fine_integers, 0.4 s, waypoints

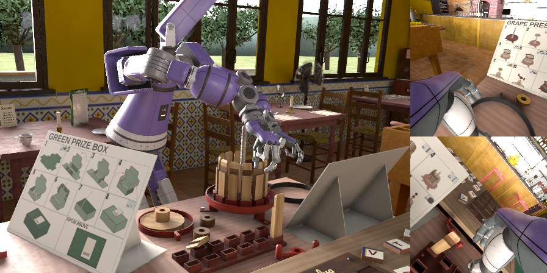R 645 -230 254, -3 -18 -98, 98 -20 0, 30, tips 15 24 124, 24 69 126, 6 69 125, -10 40 66. L 502 298 133, 29 -50 -82, -87 -50 0, 68, tips 15 -5 125, 24 -88 125, 6 -88 125, -10 -41 65. Base. Camera 1192 -1328 616, -56 80 -22, 82 58 3
64463,-22997,25403,23410,19038,-2107,3011,1451,2407,12428,2384,6906,12570,592,6929,12493,-959,3963,6615,50218,29806,13314,23696,-13676,7492,6827,1467,-502,12461,2402,-8827,12549,601,-8831,12531,-1005,-4071,6545,0,0,0

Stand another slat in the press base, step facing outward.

69708,-21106,21463,24708,17899,-1866,3036,1464,2334,12404,2388,6911,12569,595,6935,12490,-959,3971,6616,50237,29819,13335,23688,-13677,7501,6838,1477,-459,12458,2400,-8845,12548,595,-8883,12530,-1003,-4075,6511,-1,2,-1
